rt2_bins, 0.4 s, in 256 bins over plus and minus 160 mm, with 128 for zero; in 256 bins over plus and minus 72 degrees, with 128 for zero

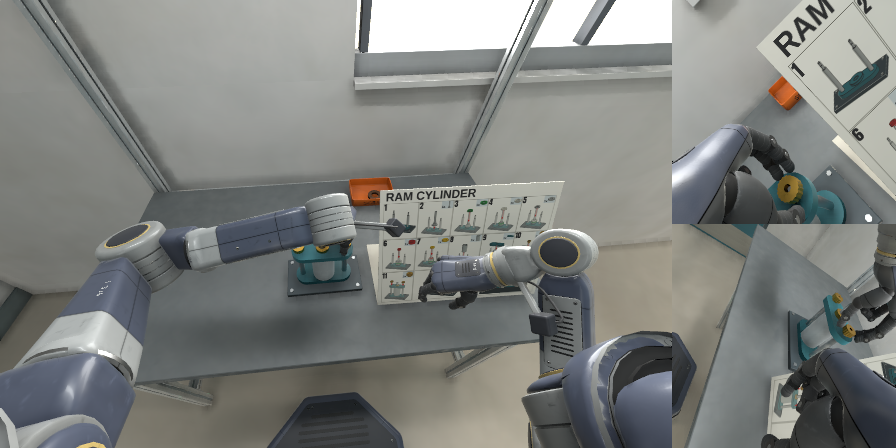R 312 -241 132, 0 0 -100, 34 94 0, 27, tips 15 18 124, 15 76 125, 6 44 74, -10 40 66, -22 39 60. L 464 -60 156, 0 -1 -100, -98 20 0, 34, tips 15 -22 124, 24 -71 126, 6 -71 125, -10 -40 66, -22 -39 59. Base. Head -5 50. Camera 110 -7 649, 64 -5 -77, -9 -100 0

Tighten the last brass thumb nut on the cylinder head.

0 128 128 128 128 128 128 184 128 128 128 128 128 128 128 128 128 128 128 128 128 128 128 128 127 127 128 128 202 204 128 123 128 128 133 128 128 134 128 128 128 128 128 128 128 128 128 128 128 128
